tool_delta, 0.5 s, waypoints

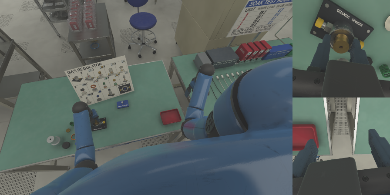R 321 739 453, 0 100 0, 92 0 39, 94. L -355 846 282, 0 100 0, -84 0 -54, 38. Base. Camera 916, 0 87 49, 100 0 0

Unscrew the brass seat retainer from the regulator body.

L500500500500500501463 B500500500
